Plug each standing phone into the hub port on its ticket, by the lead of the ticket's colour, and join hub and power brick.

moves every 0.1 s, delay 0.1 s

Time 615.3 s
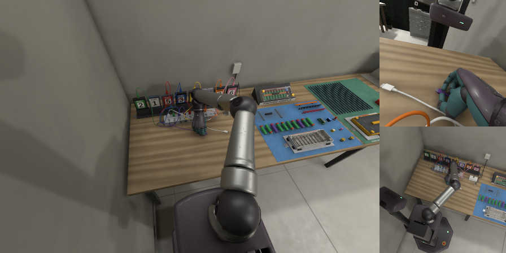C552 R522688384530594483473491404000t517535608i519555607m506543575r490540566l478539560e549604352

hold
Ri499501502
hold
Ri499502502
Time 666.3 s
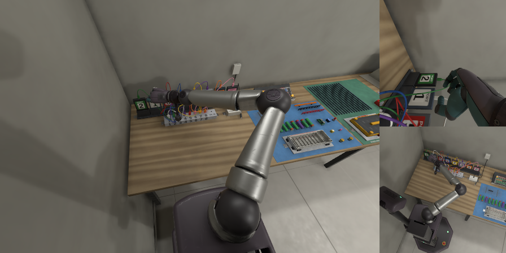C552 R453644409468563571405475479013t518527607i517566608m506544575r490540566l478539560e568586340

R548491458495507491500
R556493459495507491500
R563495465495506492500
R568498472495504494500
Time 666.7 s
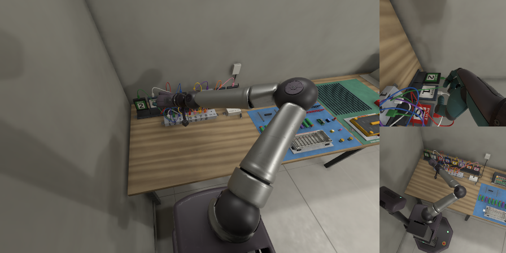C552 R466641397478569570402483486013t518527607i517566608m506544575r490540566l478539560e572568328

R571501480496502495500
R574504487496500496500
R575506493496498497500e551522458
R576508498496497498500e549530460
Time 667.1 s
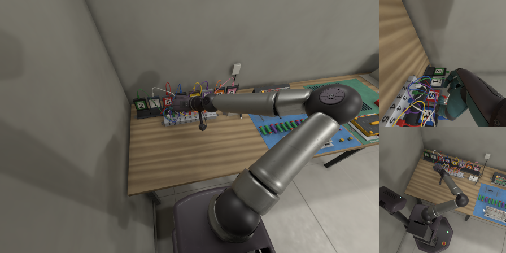C552 R491642389485573567401489490013t518527607i517566608m506544575r490540566l478539560e589566310

R576510501496496499500e546535463
R576512503496495499500e541538467
R575514504496494500500e535539471
R575517506496493499500
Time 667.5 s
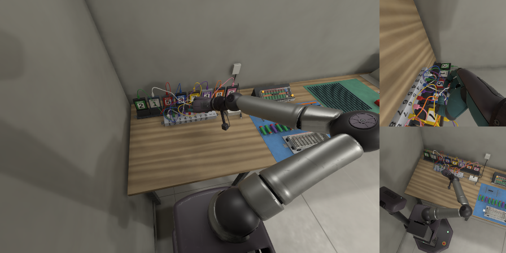C552 R514644391484576563401490487013t518527607i517566608m506544575r490540566l478539560e601576298

R574520506497493500500
R573522508497494499500
R572525509497495499500
R570528512497496498500
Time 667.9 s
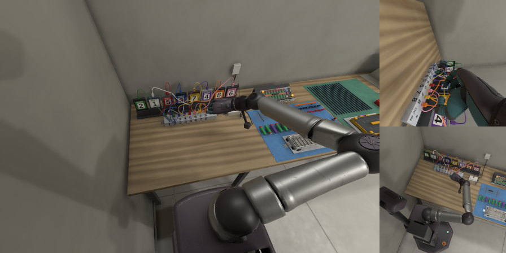C552 R534649392480578559402489481013t518527607i517566608m506544575r490540566l478539560e607585293

R567530514498497497500
R564533519498498497500
R561535522499500496500
R556536526499501496500
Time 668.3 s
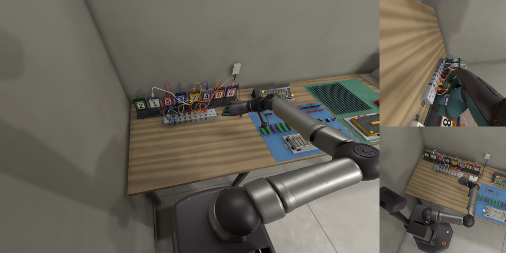C552 R555659396479580556403491477013t518527607i517566608m506544575r490540566l478539560e610595293

R551536527499503495500
R545535528500504495500
R539533528500504495500
R532528525500504495500
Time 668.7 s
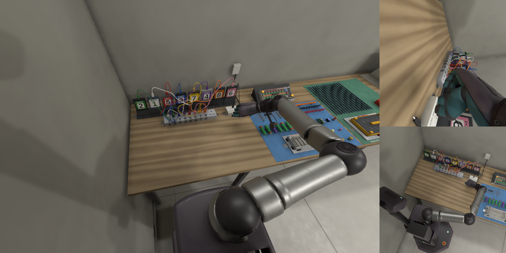C552 R573670404483581556402495479013t518527607i517566608m506544575r490540566l478539560e609603300

R526523522500504496500
R519517516
R513512511501502498500
R507507506
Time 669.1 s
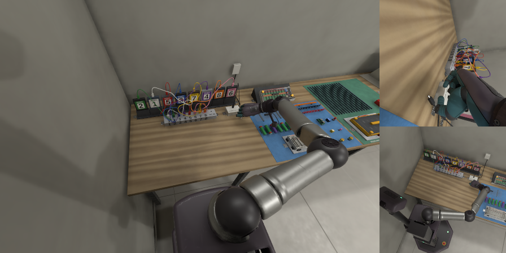C552 R582678412489582556402498483013t518527607i517566608m506544575r490540566l478539560e606609307

hold
R501500500500501499500
hold
hold
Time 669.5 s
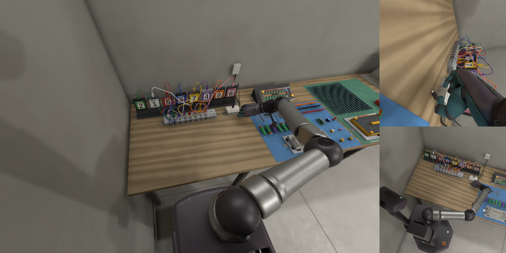C552 R584680414490582557401500484013t518527607i517566608m506544575r490540566l478539560e606610309

R499499499
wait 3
R498499499
hold
hold
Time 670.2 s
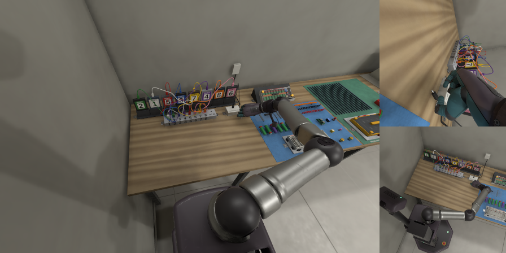C552 R584680414491582557401500484013t518527607i517566608m506544575r490540566l478539560e606610309

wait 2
R499503502
R498508505500499500500
R497515510500498500500
R495519513
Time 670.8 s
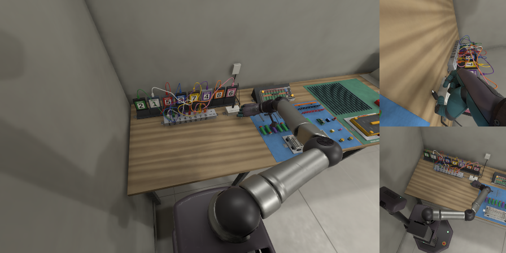C552 R584681414491582557401500484013t518527607i517566608m506544575r490540566l478539560e605611309

R496519513501498500500
R496516511
R498512508
R498508505
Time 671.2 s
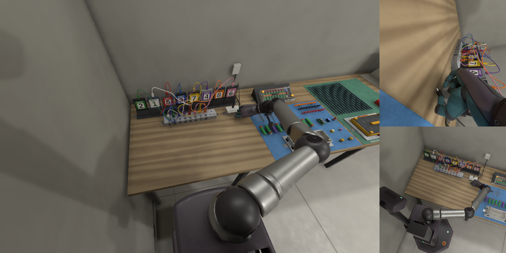C552 R583687418489582557402500482013t518527607i517566608m506544575r490540566l478539560e602616315

hold
R499501501500500499500
hold
hold
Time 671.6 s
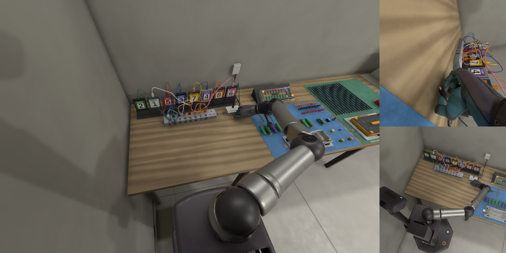C552 R583689420489582557402500482013t518527607i517566608m506544575r490540566l478539560e601618316

hold
R499499499t500505500i501495500
hold
Ri501495500
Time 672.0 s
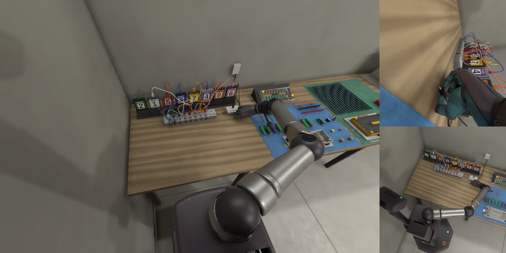C552 R583690420490582557402500482009t518529607i518564608m506544575r490540566l478539560e601617317

Rt500502499i500495500
Rt500502499i500495500
Rt500502500i500495500
Rt500500499i500499499
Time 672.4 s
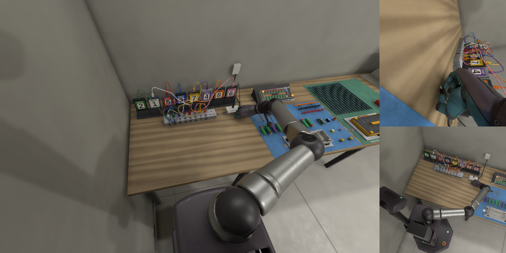C552 R583690420490582557402500482004t518532607i518558608m506544575r490540566l478539560e601617317

Rt500503498i500497498m500500498r500500498l501500498
Rt501506496i501495496m500500497r500500497
Rt501507497i501494497m500500497r500500497l501501497
Rt500505498i501495499m500500497r500500497
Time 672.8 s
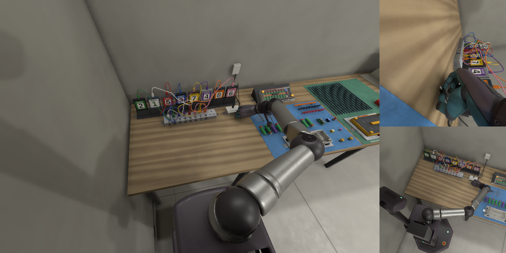C552 R583690420490582557402500482002t518533606i519557607m507544572r490540564l479539558e601617317

Rt499503499i500497500m500500497r500500497l501500498
Rm500500497r500500497l500500498
Rt500505497i501496498m500500497r500500497l500500498
Rm500500497r500500497l500500498
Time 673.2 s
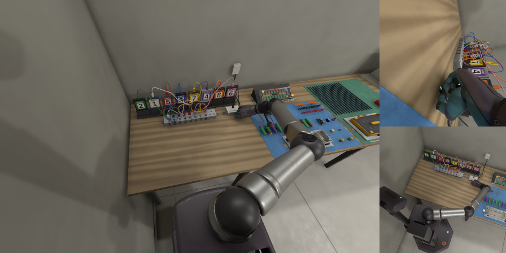C552 R583689420490582557402500482002t518533607i519556608m507544568r490540560l479540555e601617317

Rt500506496i501495497m500500497r500501497l500501498
Rt500507496i501494497m500500497l500501498
Rm500500497l500501498
Rm500501498r499501499
